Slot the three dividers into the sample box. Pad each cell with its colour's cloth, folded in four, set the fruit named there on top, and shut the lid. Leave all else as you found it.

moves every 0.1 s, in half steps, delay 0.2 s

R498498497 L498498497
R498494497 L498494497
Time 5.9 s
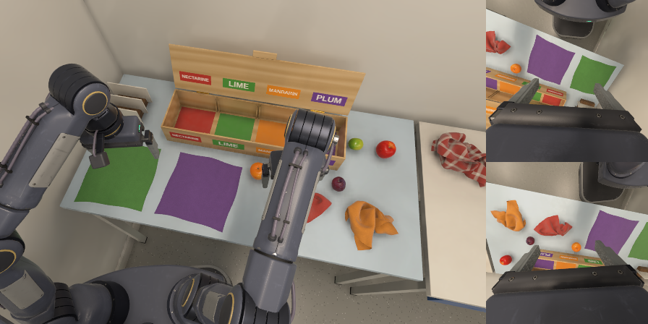C565 R530666313500600500400500493110e506626241 L436653324500600500400500493110e392627268

R498482497e500484500 L498484497e500484500
R499468498e500468500 L498470497e499468498
R499456498e500458500 L498456497e500458500
R498448497e501458502 L498446497e506458498
R496446498e501456502 L497446499e504456499
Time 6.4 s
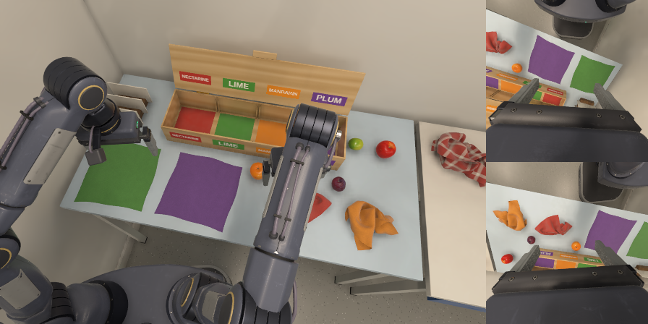C565 R530660313500600500400500493110e506621241 L436647324500600500400500493110e392622269

R496450498e500456500 L499452498e502456499
R498454497e500456500 L498454497e499456498
R498452497e500456500 L498452497e499456498
R498452497e498456501 L498452497e499456498
R498454497e498456501 L498454497e498456501
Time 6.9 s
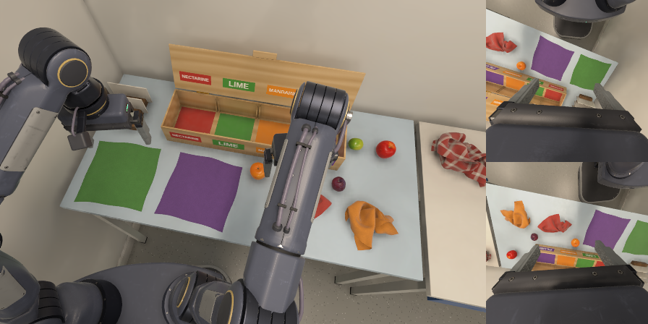C565 R530647313500600500400500493110e506609241 L436634324500600500400500493110e393610268

R498454497e500456500 L498454497e498456501
R496460498e499456498 L496462498e494456502
R498472497e498462497 L498472497e493462500
R498488497 L498488497e496480498
hold
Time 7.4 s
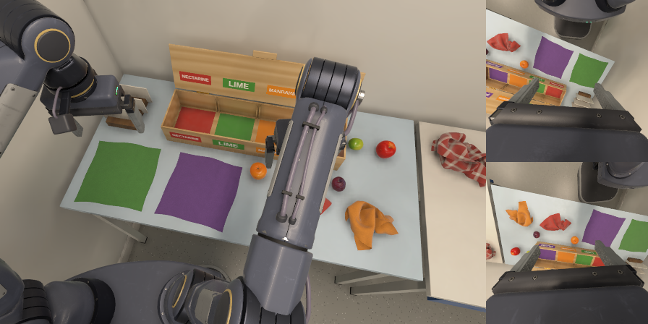C565 R530637313500600500400500493110e506597241 L437623324500600500400500493110e392598269

hold
hold
hold
B501499497
B503495487
B507490472
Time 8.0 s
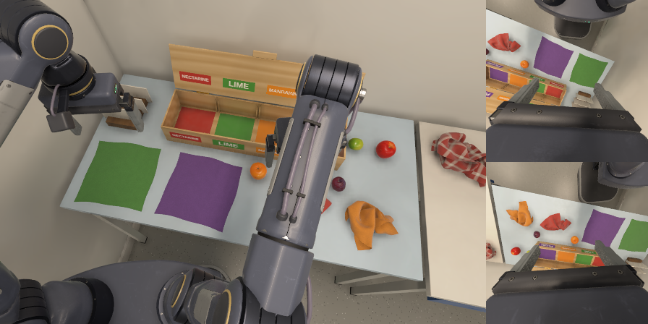C565 R530636313500600500400500493110e506596241 L437623324500600500400500493110e392598269

L502498499 B510485458
B513480445
B515476436
B516474429
B517472425
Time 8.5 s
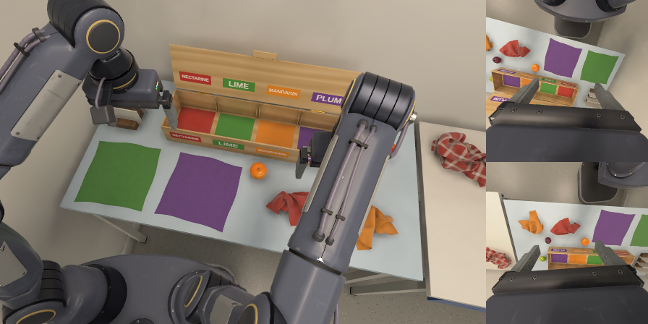C565 R551636301500600500400500510110e515596234 L460623328500600500400500510110e407598280

B516473427
B516473429
B514477437
B513480444
B510484457
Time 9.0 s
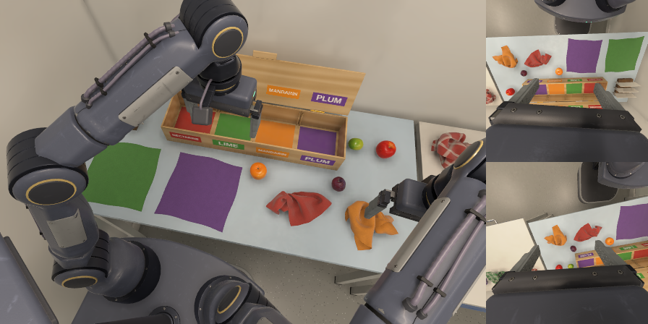C565 R580636276500600500406500535110e527596220 L499623325500600500406500535110e435597293

B507489471
B503495486
hold
hold
hold
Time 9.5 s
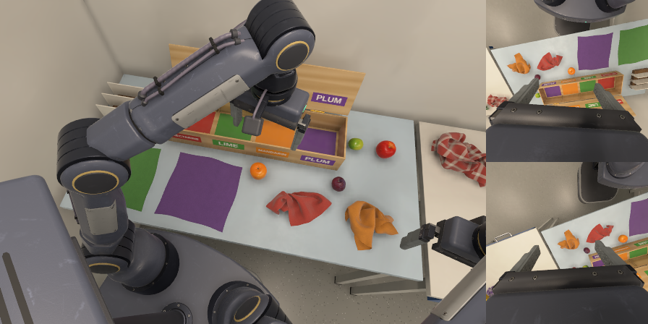C565 R588636265500600500410500544110e531596215 L512623321500600500410500544110e445597296

hold
hold
hold
hold
L484504508500496500460
L474510518503490501460
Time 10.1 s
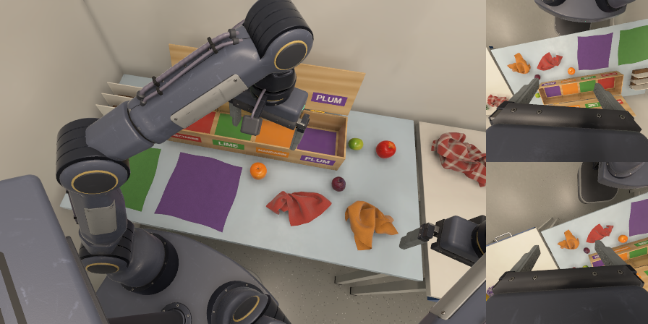C565 R588636265500600500410500544110e531596215 L512623322500600500410500544110e446598296

L463516527503486501460
L455520533503484501500
L445524540503480501460
L439526546503476501460
L431532552506472501462
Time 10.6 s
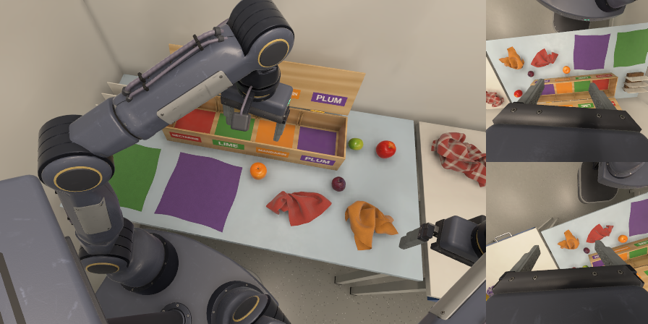C565 R588636265500600500410500544110e531596215 L504627328499600502406499534075e436595296

L424536556506470501500
L424538556506470501500
L423540557506470501500
L421542558506468501500
L423542554506468501500
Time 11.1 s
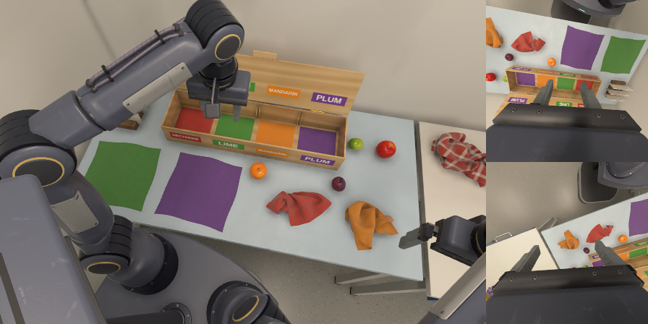C565 R588636265500600500410500544110e531596215 L486637343497600506400497508039e422594297

L423542554507468503500
L423544554505470504500
L425544553504470502500
L424544552506470501500
L423546550506468501500
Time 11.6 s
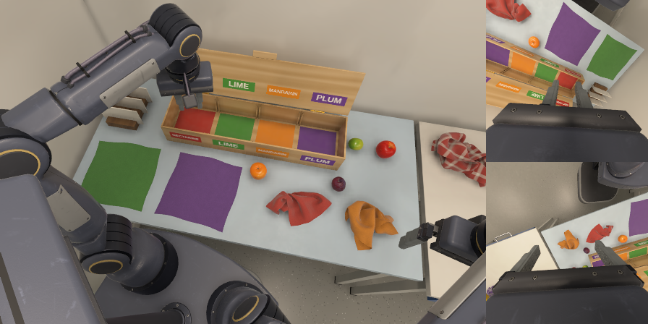C565 R588636265500600500410500544110e531596215 L466649358493599508402495479032e414595298

L424546549506470501500
L425546550507470503500
L423546550507468503500
L423548550506468501500
L424548549506470501500
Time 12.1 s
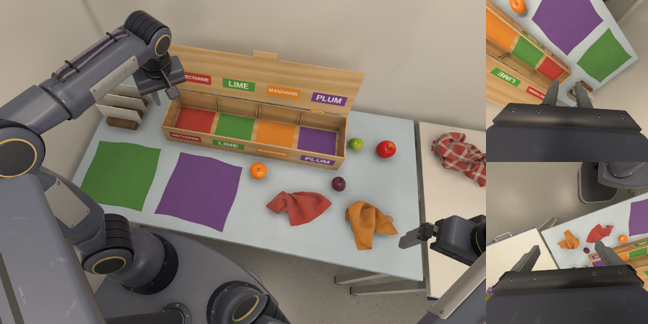C565 R588636265500600500410500544110e531596215 L446662372489599511413495451032e412595300

L425548546507470503500
L424550544507470503500
L425550543507472503500
L425550543506472506500e530512538
L424552544504472507500
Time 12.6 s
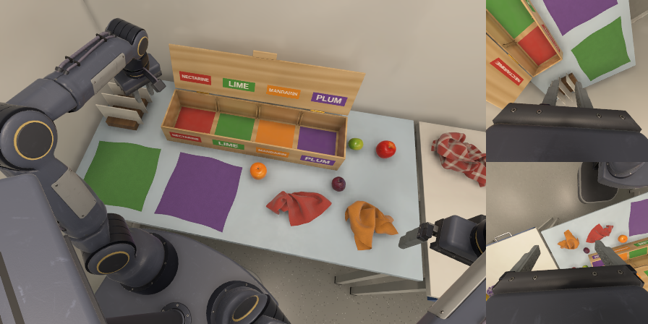C565 R588636265500600500410500544110e531596215 L426676385484598511430497429032e415597307

L425554543506472506500
L423556543506472506500
L426554540506474506500
L426556538506474506500
L428556537506474506500
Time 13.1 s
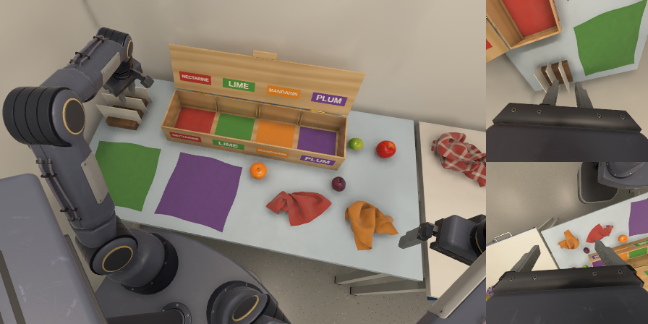C565 R587636265500600500410500544110e531596215 L406690397476596510451497413032e422604321

L434552535504476507500
L441546530503478505500
L449540525505482504500
L456534520504484502500
L465528516504486502500
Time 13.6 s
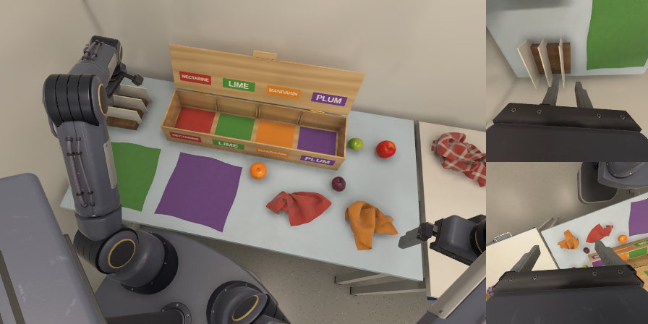C565 R587636266500600500410500544110e531596215 L388705407469595507472498404032e423614335

L473522514502490503500
L485512506
hold
L501498497502500499500
hold
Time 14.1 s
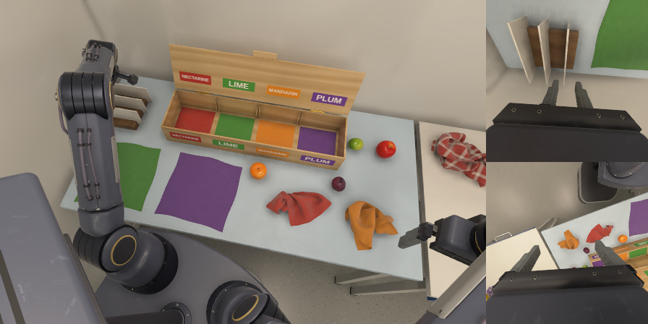C565 R587636266500600500410500544110e531596215 L381711410466594506481499402032e423620341

L499502498
L498520501
L496540505
L497556507
L496562505
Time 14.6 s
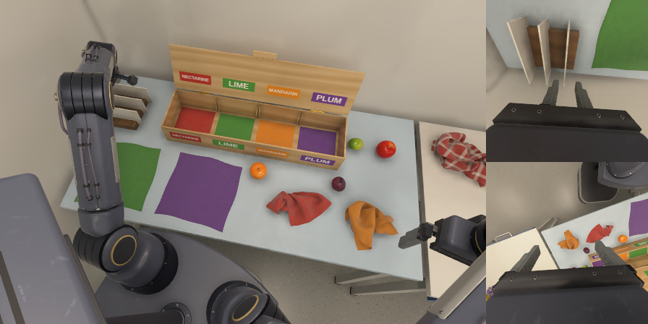C565 R587636265500600500410500544110e531596215 L381714411467594506481500402032e423622343

L498564501
L500566500
L500560500
L499550498
L499528498
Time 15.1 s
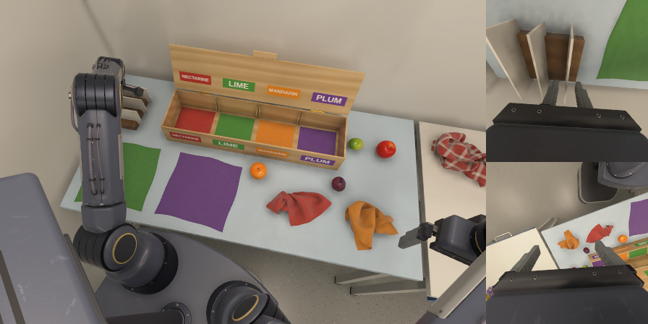C565 R587636266500600500410500544110e531596215 L380731412467594506481500402032e423631349

hold
hold
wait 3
L501496497
hold
hold
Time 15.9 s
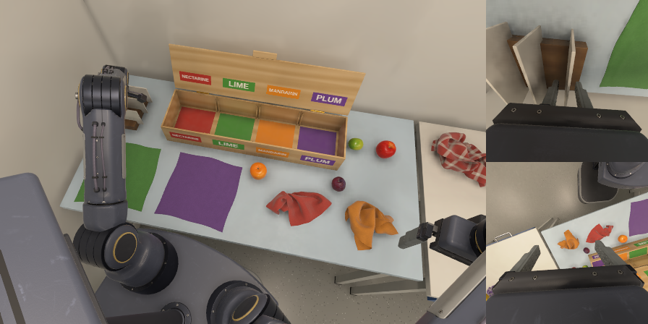C565 R587636266500600500410500544110e531596215 L380736412467594507481500402032e423633351

hold
L499500498500500500468
hold
hold
hold
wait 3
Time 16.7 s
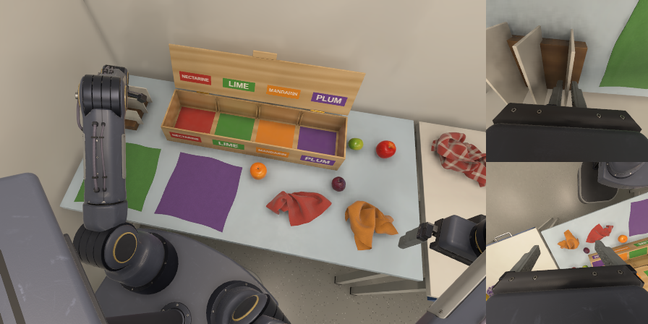C565 R587636266500600500410500544110e531596215 L380736412467594507481500402004e423633351

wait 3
L501488497
L501476497
L499466498
L499460498
L499454498
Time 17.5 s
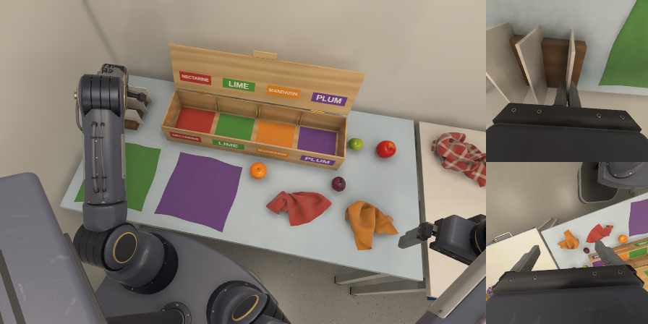C565 R587636266500600500410500544110e531596215 L381733412467594507481500402003e423631349

L499446498
L501438497
L502430496
L505430497501500502500
L509436496501502502500
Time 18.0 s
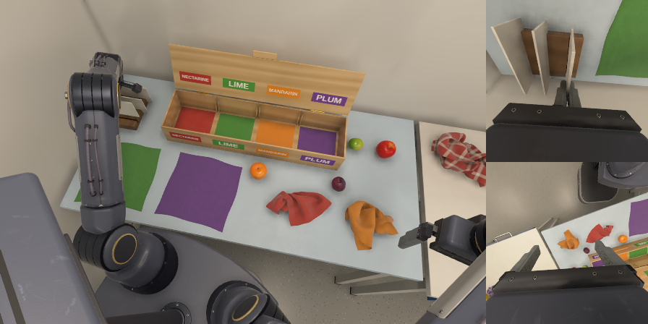C565 R587636266500600500410500544110e531596215 L381719412467594507481500402003e423623344

L517454496500512500500
L525468498500522500500
L538478496500528500500
L549482494500528500500
L556484493500528500500
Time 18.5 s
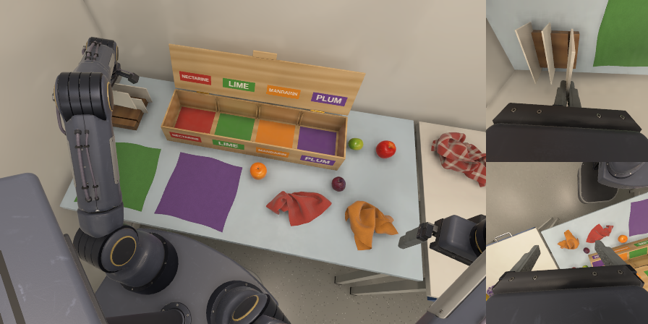C565 R587636265500600500410500544110e531596215 L385707411467594511470501405003e423616337

L560486493500528500500
L563490493500528500500
L563492493500528500500
L558494492500528500500
L554496495500528500500
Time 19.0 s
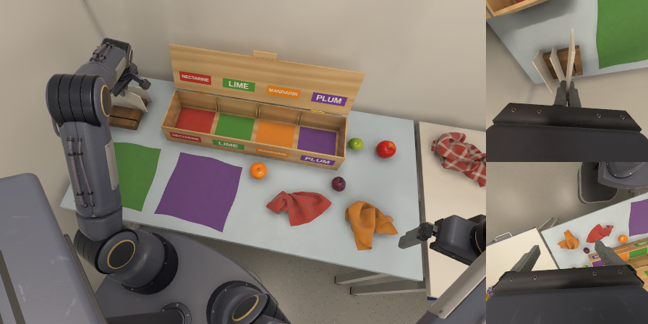C565 R587636265500600500410500544110e531596215 L399704410471594518448501414003e426611331

L550498495499528498500
L550500495499528498500
L545498496500528500500
L545500496500528500500
L545500496500528500500
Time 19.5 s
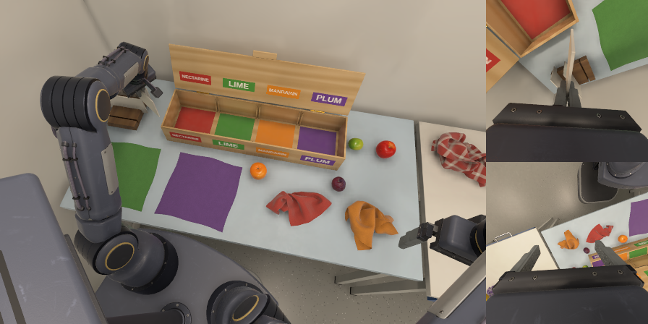C565 R587636265500600500410500544110e531596215 L414703409477594525428500431003e427608327

L545500496500528500500
L544498497500528500500
L547498497500528500500
L547500497500528500500
L548500496502528499500
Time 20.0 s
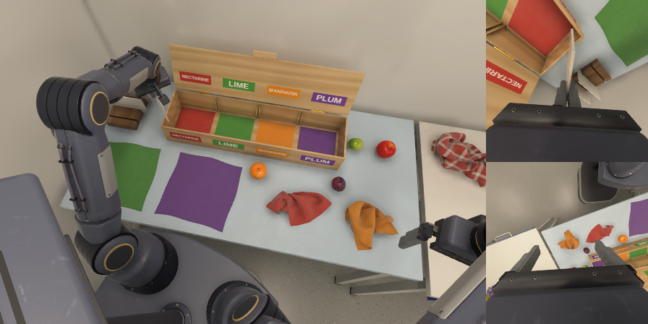C565 R587636265500600500410500544110e531596215 L428703409484594530411500454003e427606325

L547500495502528499500
L550500495500528500500
L551500497500528500500
L553500496500528500500
L556502493500528500500
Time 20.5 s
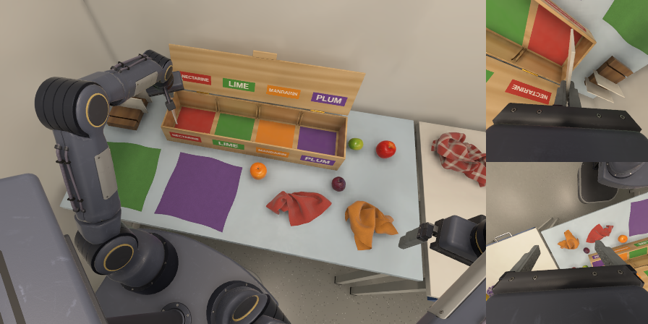C565 R587636265500600500410500544110e531596215 L441704408492594534402500479003e428606325

L559502494499526498500
L562504495499524498500
L559506494500520500500
L556508493502518499500
L552508494502516499500
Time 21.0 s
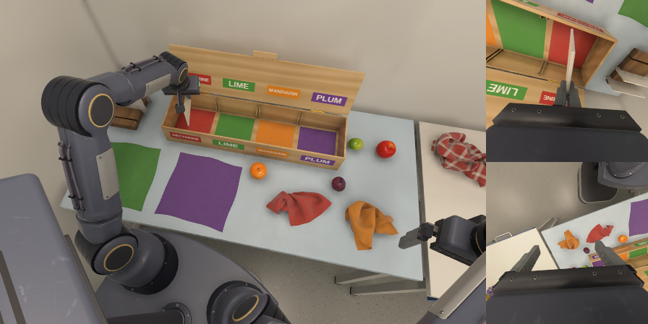C565 R587636265500600500410500544110e531596215 L457705407501594534400500503003e430608327

L547508495500514500500
L543508495500512500500
L534508496500510500500
L527504496500508500500
hold
